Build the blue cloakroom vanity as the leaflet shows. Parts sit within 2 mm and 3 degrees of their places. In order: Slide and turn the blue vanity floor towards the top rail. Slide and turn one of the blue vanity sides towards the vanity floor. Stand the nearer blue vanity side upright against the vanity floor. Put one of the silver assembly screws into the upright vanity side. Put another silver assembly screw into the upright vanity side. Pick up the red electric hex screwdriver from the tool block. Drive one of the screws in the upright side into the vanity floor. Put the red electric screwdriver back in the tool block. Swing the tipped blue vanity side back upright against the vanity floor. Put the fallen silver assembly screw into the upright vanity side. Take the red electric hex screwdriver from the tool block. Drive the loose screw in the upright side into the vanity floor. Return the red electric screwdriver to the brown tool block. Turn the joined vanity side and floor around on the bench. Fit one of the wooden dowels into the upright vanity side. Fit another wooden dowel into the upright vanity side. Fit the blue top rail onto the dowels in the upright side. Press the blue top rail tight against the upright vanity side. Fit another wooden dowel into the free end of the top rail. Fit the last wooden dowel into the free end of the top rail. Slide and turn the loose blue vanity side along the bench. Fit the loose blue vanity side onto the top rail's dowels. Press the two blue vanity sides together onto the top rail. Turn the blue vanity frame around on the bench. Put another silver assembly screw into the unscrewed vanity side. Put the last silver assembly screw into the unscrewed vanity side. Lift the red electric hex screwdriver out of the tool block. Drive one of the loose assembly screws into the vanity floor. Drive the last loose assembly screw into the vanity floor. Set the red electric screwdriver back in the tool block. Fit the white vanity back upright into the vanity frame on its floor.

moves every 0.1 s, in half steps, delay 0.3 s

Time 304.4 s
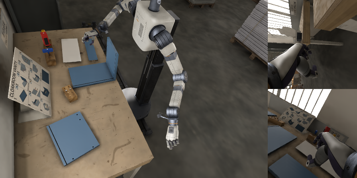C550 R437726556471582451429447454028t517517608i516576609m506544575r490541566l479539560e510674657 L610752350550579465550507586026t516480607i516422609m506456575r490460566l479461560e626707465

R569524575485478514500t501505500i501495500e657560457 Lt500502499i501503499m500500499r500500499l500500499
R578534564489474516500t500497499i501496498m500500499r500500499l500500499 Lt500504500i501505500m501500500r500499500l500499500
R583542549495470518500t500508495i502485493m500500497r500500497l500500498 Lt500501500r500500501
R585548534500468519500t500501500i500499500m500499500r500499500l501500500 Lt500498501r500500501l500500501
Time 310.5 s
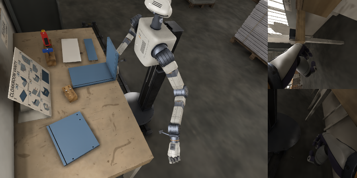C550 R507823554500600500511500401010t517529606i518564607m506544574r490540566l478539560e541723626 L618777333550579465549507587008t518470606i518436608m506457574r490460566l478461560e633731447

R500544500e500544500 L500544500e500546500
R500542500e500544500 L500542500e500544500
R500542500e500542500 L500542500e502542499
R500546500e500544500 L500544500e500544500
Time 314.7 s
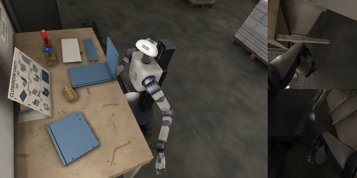C550 R507899554500600500511500401010t517529606i518564607m506544574r490540566l478539560e541800627 L618853333550579465549507587008t518470606i518436608m506457574r490460566l478461560e634809447

R500554500e500550496 L500556500e496548500
R500550500e499548498 L500550500e498546501
R500544500e500544500 L500544500e500546500
R500544500e500544500 L500544500e500544500
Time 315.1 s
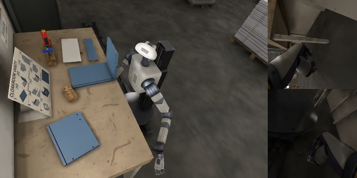C550 R507908554500600500511500401010t517529606i518564607m506544574r490540566l478539560e541810626 L618863333550579465549507587008t518470606i518436608m506457574r490460566l478461560e633818447

R500546500e500544500 L500544500e500544500
R500544500e500544500 L500542500e500544500
R500542500e500544500 L500542500e500544500
R500544500e500544500 L500546500e500544500
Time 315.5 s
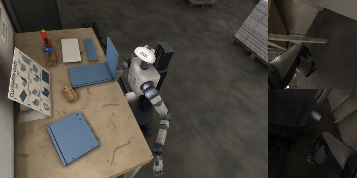C550 R507917554500600500511500401010t517529606i518564607m506544574r490540566l478539560e541819626 L618872333550579465549507587008t518470606i518436608m506457574r490460566l478461560e633827447

R500546500e500544500 L500546500e500544500
R500544500e500544500 L500544500e500544500
R500542500e501544502 L500542500e500544500
R500542500e501544502 L500542500e500544500
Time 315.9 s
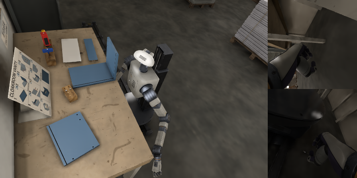C550 R507927554500600500511500401010t517529606i518564607m506544574r490540566l478539560e541828626 L618881333550579465549507587008t518470606i518436608m506457574r490460566l478461560e633836447

R500544500e500544500 L500544500e500544500
R500542500e500542500 L500542500e500542500
R500540500e500542500 L500542500e500542500
R500536500e500538504 L500536500e504540500
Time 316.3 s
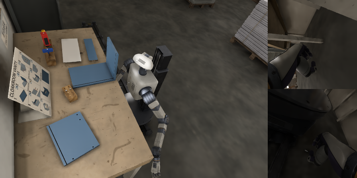C550 R507935554500600500511500401010t517529606i518564607m506544574r490540566l478539560e541837626 L618890333550579465549507587008t518470606i518436608m506457574r490460566l478461560e633845447

R500526500e500532507 L500526500e506534498
hold
R500504500
L500500500
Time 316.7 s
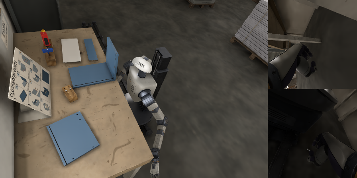C550 R507943554500600500511500401010t517529606i518564607m506544574r490540566l478539560e541844627 L618898333550579465549507587008t518470606i518436608m506457574r490460566l478461560e634853447

hold
hold
hold
R494508494
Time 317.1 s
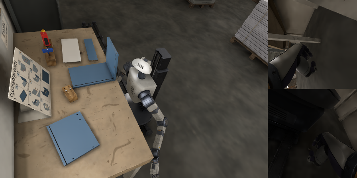C550 R507944554500600500511500401010t517529606i518564607m506544574r490540566l478539560e541845627 L618898333550579465549507587008t518470606i518436608m506457574r490460566l478461560e634854447

R486518490
R478530481
R472538478
R468540475
R467542474
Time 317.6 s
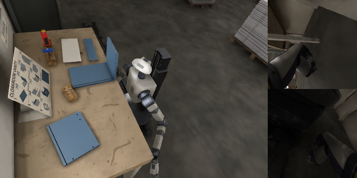C550 R505946553500600500511500401010t517529606i518564607m506544574r490540566l478539560e539848624 L618898333550579465549507587008t518470606i518436608m506457574r490460566l478461560e634854447

R467542474
R470540474
R473534479
R480524484
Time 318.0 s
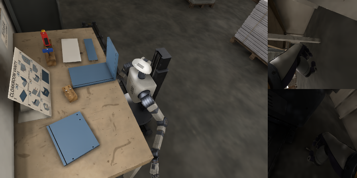C550 R499954547500600500511500401010t517529606i518564607m506544574r490540566l478539560e535856615 L618898333550579465549507587008t518470606i518436608m506457574r490460566l478461560e634854447

R490512492
R496504498
hold
hold
